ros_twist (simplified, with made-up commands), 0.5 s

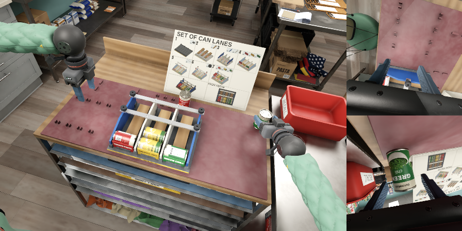R 933 -385 80, 81 47 -34, -50 86 0, 75. L 570 249 195, 0 0 -100, 97 22 0, 62. Camera 190 -282 756, 60 27 -75, 48 -87 7

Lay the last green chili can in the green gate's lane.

right_twist: {linear: {x: 0.013, y: 0.005, z: -0.054}, angular: {x: 0.00, y: 0.00, z: 0.00}}
right_gripper: {position: 0.075}
left_twist: {linear: {x: 0.000, y: 0.000, z: 0.000}, angular: {x: 0.00, y: 0.00, z: 0.00}}
left_gripper: {position: 0.062}
